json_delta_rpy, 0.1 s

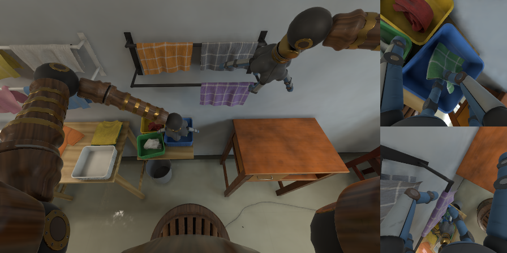R 631 -270 465, 50 1 -86, -82 33 -47, 44, tips 0 -31 179, 146 0 157, 0 32 179, -146 0 158. L 625 73 71, 41 1 -91, 91 2 41, 0, tips 0 10 181, 123 0 174, 0 -10 184, -121 0 175. Base. Head 0 54. Camera 110 -2 860, 58 0 -82, 0 -100 0

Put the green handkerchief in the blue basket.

{"left": {"position": {"x": -1.6, "y": 0.2, "z": 2.5}, "grip": 0.13, "thumb": {"thumb_x": 0.0, "thumb_y": 5.3, "thumb_z": -2.4}, "index": {"index_x": 1.7, "index_y": 0.0, "index_z": -1.5}, "middle": {"middle_x": 0.0, "middle_y": -13.8, "middle_z": -1.1}, "ring": {"ring_x": -9.0, "ring_y": 0.0, "ring_z": -7.5}}}
